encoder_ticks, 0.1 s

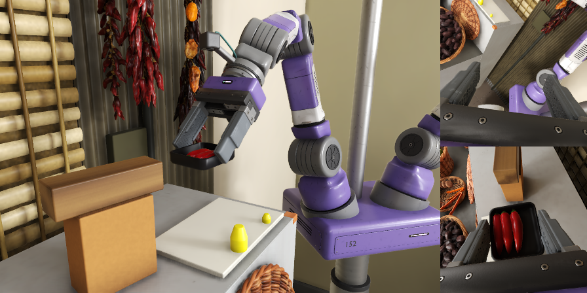R joints 59 -10 25 99 144 -35 33, 383 -550 135, 47 -57 -67, -77 -63 0, 70. L joints 14 17 28 77 38 94 114, 388 40 227, -25 -87 -42, -93 11 34, 94. Torso joints 400. Camera 871 -633 266, -94 22 -25, 22 97 0
2716,1932,2335,3178,3681,1649,2420,70,2203,2240,2372,2919,2478,3114,3345,94,400

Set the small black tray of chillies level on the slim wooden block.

2706,1987,2361,3050,3652,1558,2425,67,2202,2242,2372,2918,2478,3114,3346,94,400
